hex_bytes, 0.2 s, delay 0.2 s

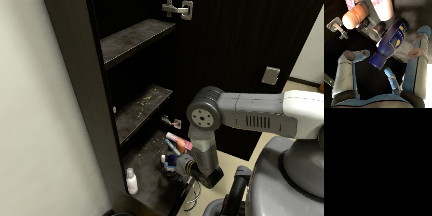R 53 725 520, -49 56 66, -80 0 -60, 52, tips 0 -33 123, 94 0 110, 0 32 123, -94 0 110. Camera 854, 1 64 77, 100 -1 0

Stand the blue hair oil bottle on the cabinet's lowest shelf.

8047FD809800800800C4C8008068018048008148007F87FF7F98007F9
